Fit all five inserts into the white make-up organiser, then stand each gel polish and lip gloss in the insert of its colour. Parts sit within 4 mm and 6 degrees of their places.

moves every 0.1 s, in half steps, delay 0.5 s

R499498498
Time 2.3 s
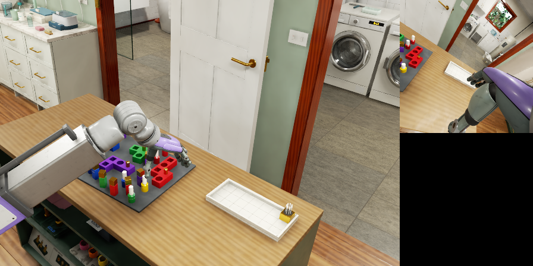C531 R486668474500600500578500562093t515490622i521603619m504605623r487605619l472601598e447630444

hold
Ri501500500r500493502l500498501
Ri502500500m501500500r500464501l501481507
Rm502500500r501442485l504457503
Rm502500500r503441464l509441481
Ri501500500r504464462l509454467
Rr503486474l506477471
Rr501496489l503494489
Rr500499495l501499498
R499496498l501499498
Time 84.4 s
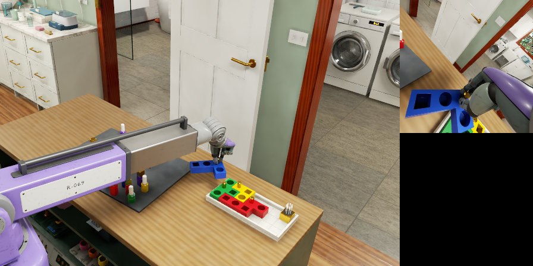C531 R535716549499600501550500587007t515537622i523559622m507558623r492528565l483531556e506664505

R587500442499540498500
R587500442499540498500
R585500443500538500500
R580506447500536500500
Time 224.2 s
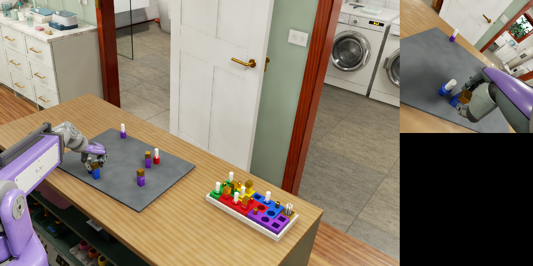C531 R412732556500600500568500573030t515525622i524570623m506570623r492531578l482532570e394676508

Rt500506500i500494500m500495500
Ri500494500m500495500
Rt500505500i500494499m500495500
Rt500499500i500497500m500494500
Rt500503499m500498499
Rt501510496i499496499m500497498r500499498l500500498
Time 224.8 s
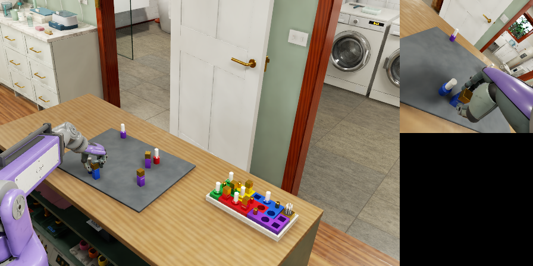C531 R412732556500600500568500573026t515527622i524568623m506568623r492531578l482532570e394676508

Rt501517494i499494498m500496497r500499496l501499496
R502490499i499493498m500493497r500499496l502499496
R503476498i499492498r500499496l502500496
R512454497r500499496l502500496
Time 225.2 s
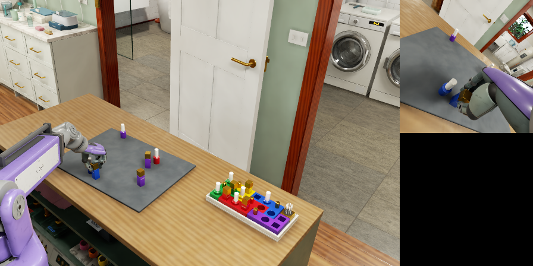C531 R412732556500600500568500573020t515528623i524563623m506563624r492531578l482532570e394676508

R527430497r500499496l501499496
R551422497r500499496l501499496
R576430495r500499496l500499496
R597446493r500499496
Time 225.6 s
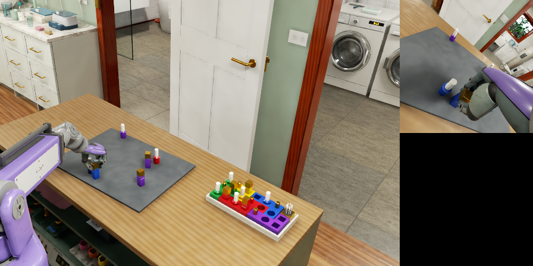C531 R412731556500600500568500573017t515531621i524563623m507564623r492530575l483531566e394674508

R608462493500498500500r500499496l500500498
R613474492
R614486491t502514495r500500497l500501499
R613494490
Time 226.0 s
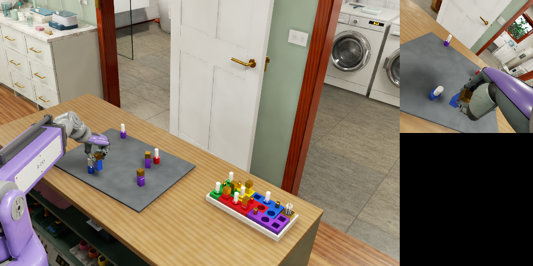C531 R419717555500600500568500573017t515531621i524563623m507564623r492529570l484530561e402663507

R615496488501498497500
R614498487t502514496r500501498
R613498485
R613498485
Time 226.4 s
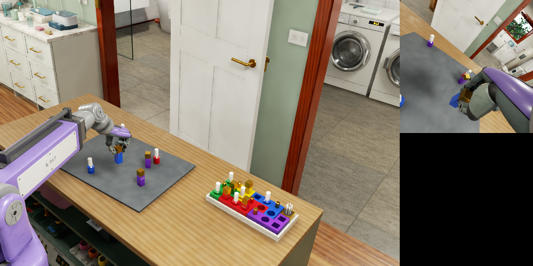C531 R442710554499600499567501574017t515531621i524563623m507564623r492528567l483530558e421658507

R614498484500498500500
R613498482
R612498481
R611498479501500497500
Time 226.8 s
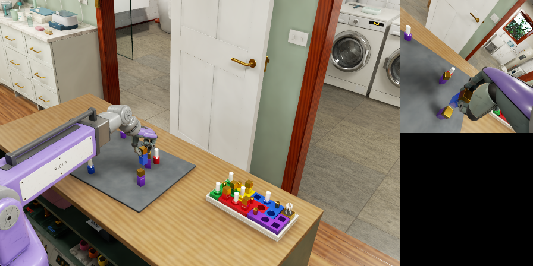C531 R466710552500600499566501575017t515531621i524563623m507564623r492528565l483531557e441658506

R612498476
R612498473501498497500
R609498473500498500500
R608496471
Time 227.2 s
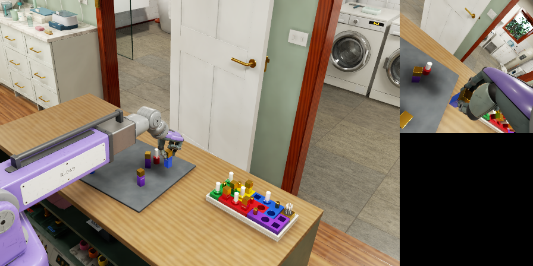C531 R489710549499600499566501575017t516531622i524563623m507564623r492529565l483531557e462658505

R610496470
R610498467501498497500
R609498466
R608498464
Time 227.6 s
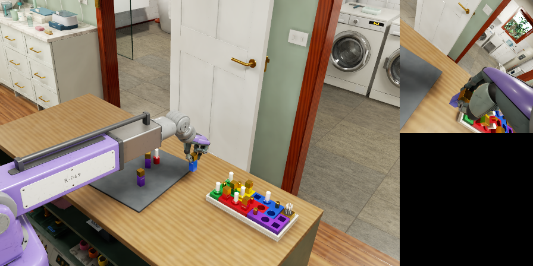C531 R513710544500600499565501576017t516531622i524563623m507564623r492529565l483531557e483658503

R608496464500498500500
R602498466
R594498468
R576498473
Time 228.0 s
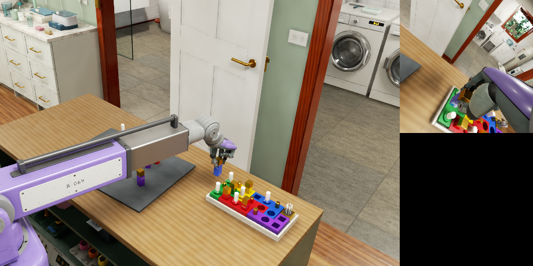C531 R536710538500600499564501577017t516531622i524563623m507564623r492529565l483531557e504658499

R552496480
R526496488
hold
hold
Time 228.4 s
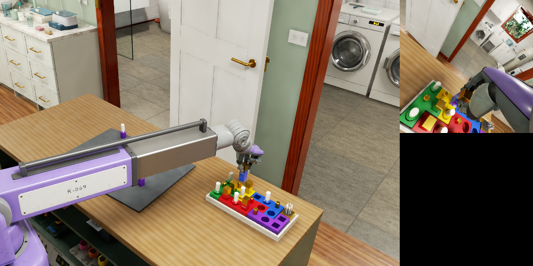C531 R558710532499600499563501578017t516531622i524563623m507564623r492529565l483531557e525658494

hold
hold
hold
R497498499
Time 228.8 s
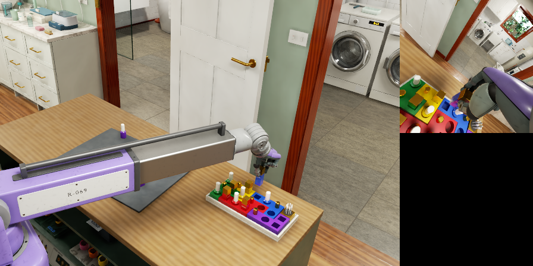C531 R568709528499600499563501578017t516531622i524563623m507564623r492529565l483531557e532658492

hold
hold
hold
R502510499500502500500
R502526499500506500500
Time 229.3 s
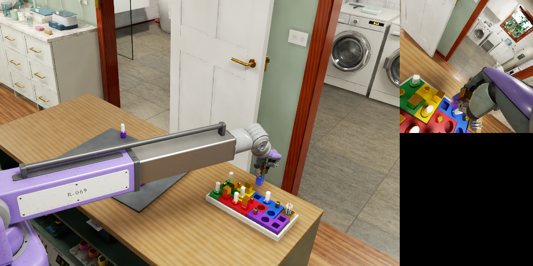C531 R568710528500600499563501578017t516531622i524563623m507564623r492529565l483531557e532658492

R502546499
R499558498
R499558498
R499548498
R499538498
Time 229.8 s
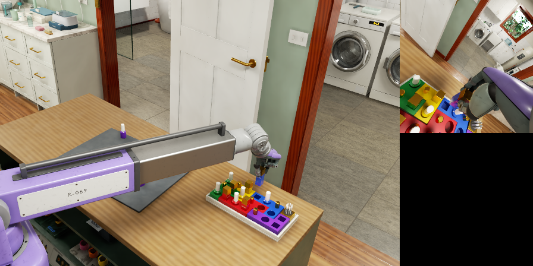C531 R568711529500600499564501577017t516531622i524563623m507564623r492529565l483531557e532661493

R499532498
R499526498
R499522498
hold
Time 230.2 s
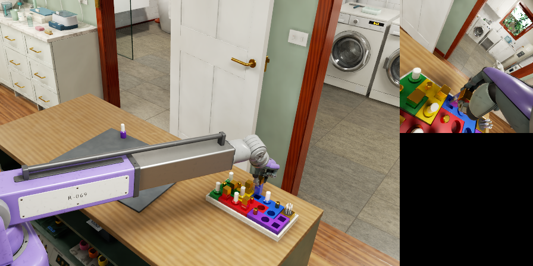C531 R568723529500600499565501576017t516531622i524563623m507564623r492529565l483531557e532671493

hold
hold
Rt502511497i499494499m499494498
Rt501504499i500498499m500498499
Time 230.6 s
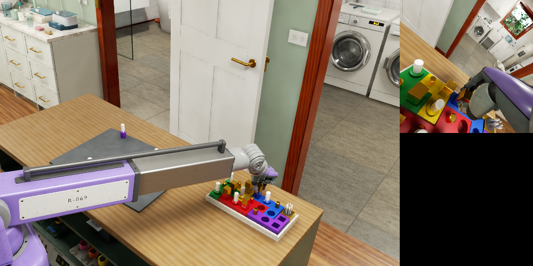C531 R568730529500600499565501576017t516531622i524563623m507564623r492529565l483531557e532677493

Rt500499500i500501500m500501500r500500499
R499500498r500500499
Rt500499500i500501500m500501500r499500500
Ri500501500m500501500r499500500
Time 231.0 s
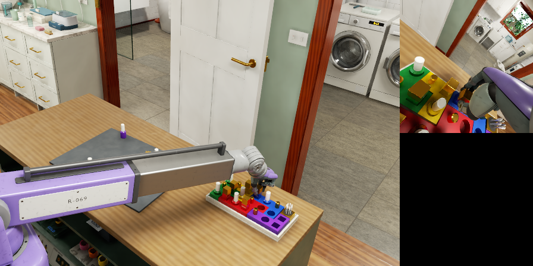C531 R568731529500600499565501576018t516531622i524563623m507564623r492529565l483531557e532677493

Rt500497500i500503500m500503500r501500500
Rt500496500i500504500m500504500r501500500
Rt500497500i500503500
Rm500502500r499500504l500500502
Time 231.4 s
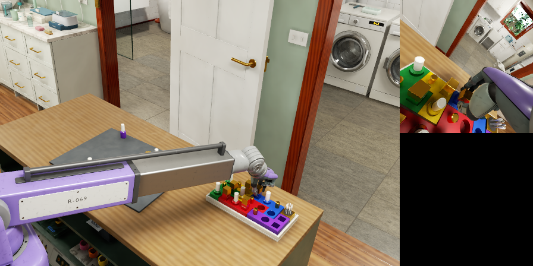C531 R568731529500600499565501576021t516529622i524565623m507565623r492529565l483531557e532677493

R501494497i500501500r499501509l499500509
R501482497l499500506
R499468498r499502507l500501507
R494456499t499500500i499501500r499502505l500502506
R488450501l500501506
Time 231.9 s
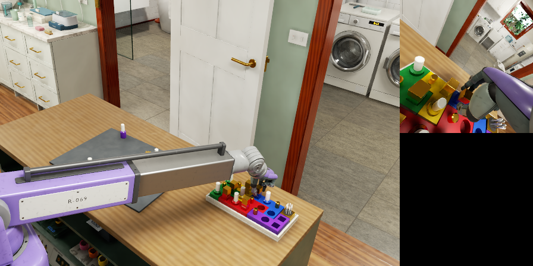C531 R568731529500600499565501576028t516525622i524569623m507569623r493529565l483531557e532677493

R464460504500502500500l500501502
R436476509l500500502
R411490514
R397496515
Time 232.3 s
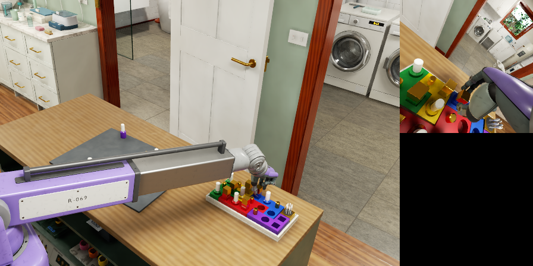C531 R568727529500600499565501576029t516525622i524569623m507570623r492530575l482531566e531672493

R390500515501502502500
R390500515
R391498517500502500500
R391498517500502500500
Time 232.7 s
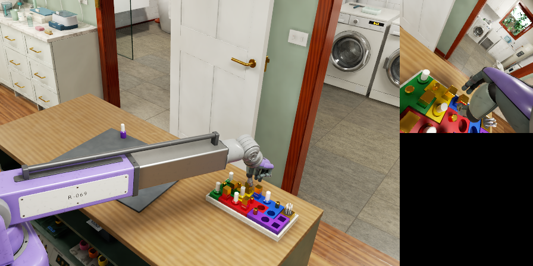C531 R559720530500600499566501575030t515525622i523570623m507570623r491532578l482532570e520667494

R391498517
R392498514
R392498514501502502500
R391498517
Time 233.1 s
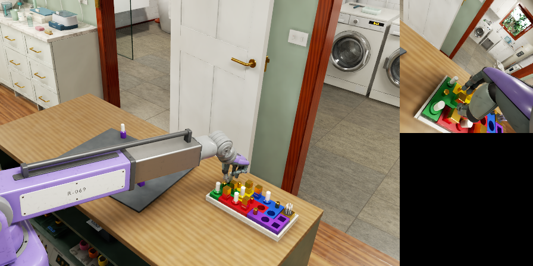C531 R537721534500600499567501574030t515525622i523570623m507570623r491532578l482532570e498668496

R393498516500502500500
R393498516
R393498516
R393498516501502502500
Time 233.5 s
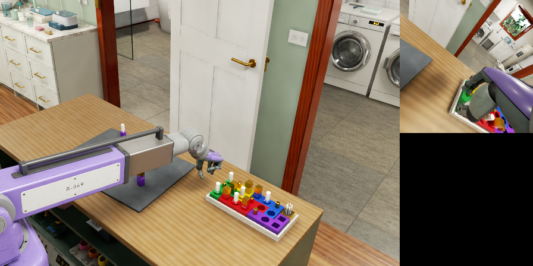C531 R514721538500600499568500574030t515525622i523570623m507570623r491532578l482532570e477667498

R390498515
R393500516
R402500515
R417498512501502502500
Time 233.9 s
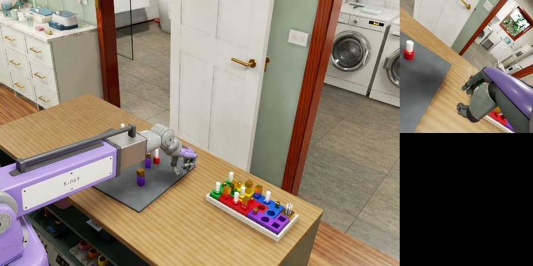C531 R491720542501600500569500573030t515525622i523570623m507570623r491532578l482532570e457667500

R440498507
R462498504
R484498501
hold
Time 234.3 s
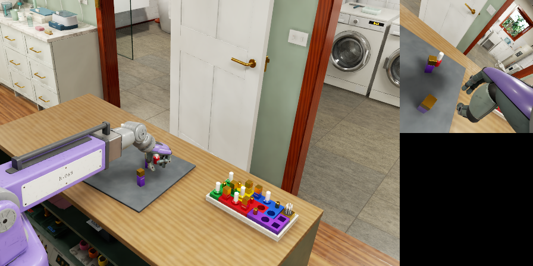C531 R468721545501600500569500572030t515525622i523570623m507570623r491532578l482532570e438667501

R501498497500500500500
hold
hold
R502512499
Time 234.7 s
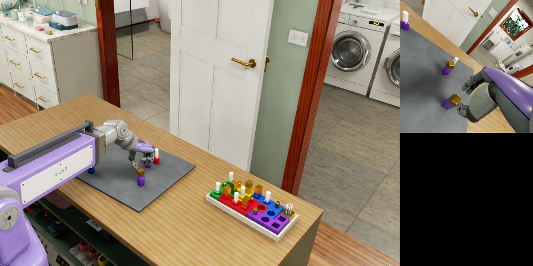C531 R457721547500600500570500571030t515525622i523570623m507570623r491532578l482532570e430667502

R503526501500502500500
R503540501500504500500
R501546502
R502538499
R501526497
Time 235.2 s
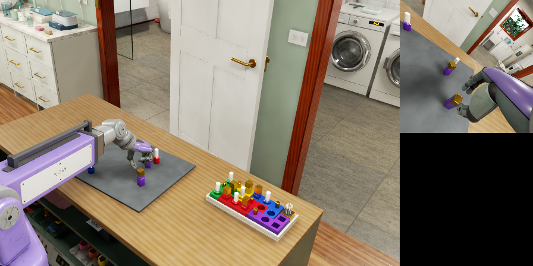C531 R457721547500600500570500571030t515525622i523570623m507570623r491532578l482532570e430668502

R501512497
hold
hold
hold
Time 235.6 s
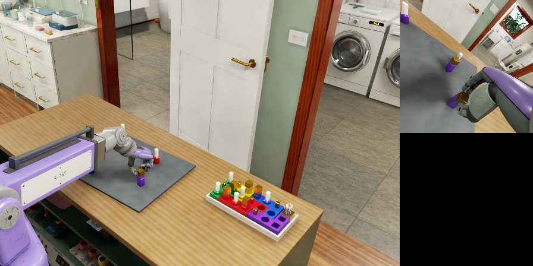C531 R457730548500600500571500570030t515525622i523570623m507570623r491532578l482532570e430675503

hold
hold
R502498496
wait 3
Rt500503500i500497500m500497500
Rt500505500i500496500m500495500
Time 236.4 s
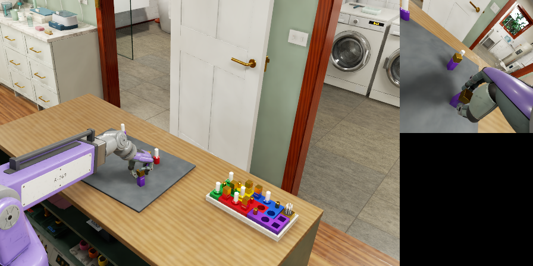C531 R457732548500600500571500570030t515525622i523570623m507570623r491532578l482532570e430676503

Rt500505500i500496500m500495500
Rt500504500i500496500m500495500
Rt500504500i500496500m500495500
Rt500499500i500495500m499500500
Rt500503499i500499500m499498499
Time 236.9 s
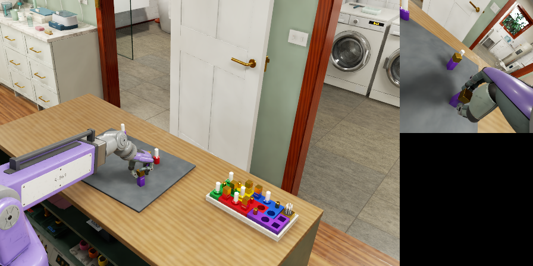C531 R457732548500600500571500570026t515527622i523568623m507568623r491532578l482532570e430676503

Rt501510497i500497499m500495498r500499497l501500499
Rt502516495i499495499m500492497r500499496l501499496
Rt502516494i499493498m500492497r500499496l502499496
R502490499i499492498m499491497r500499496l502499496
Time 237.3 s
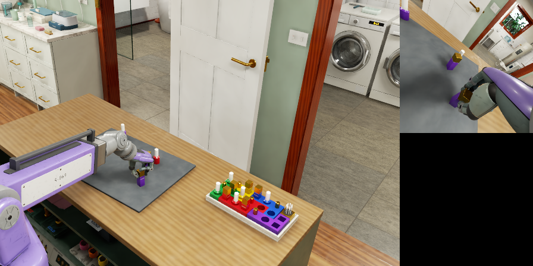C531 R457732548500600500571500570019t515530622i523564623m507564623r491532578l482532570e430676503

R502476499t501515495r500499496l502500496
R507456496r500499496l501499496
R516432492r500499496l501499496
R536420486r500499496l500500497
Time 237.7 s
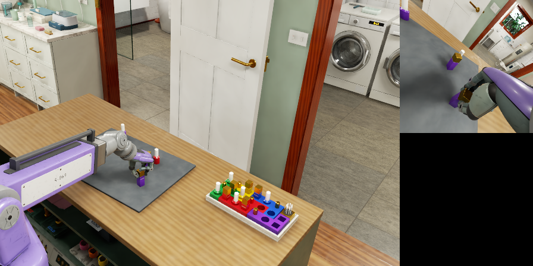C531 R457732548500600500571500570018t515531622i524564623m506564623r491531576l482531567e430676503

R559422477r500499496
R578436470500498500500r500499496l500501498
R592454465r500500496
R600470462500498500500
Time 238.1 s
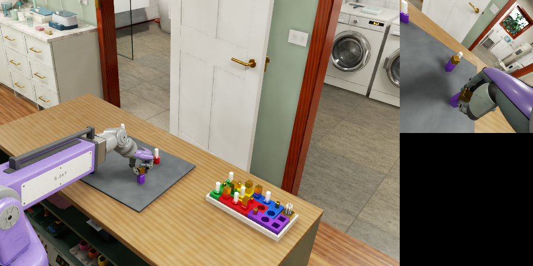C531 R458726547500600500571500570017t515531622i524564623m506563623r492530572l484530562e431669502

R602482461r500500496l500501499
R603490460
R603496460500498500500
R605498459
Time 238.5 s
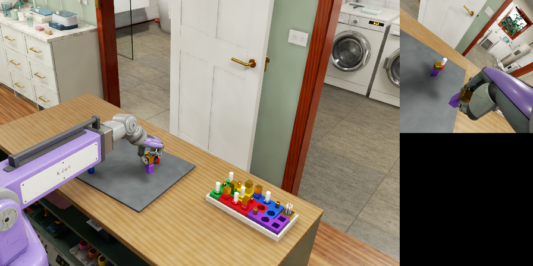C531 R471711543500600500571500571017t515531622i524563623m506563623r492528568l483530558e444659498

R602500458
R600500460501498497500
R602498461
R602498461
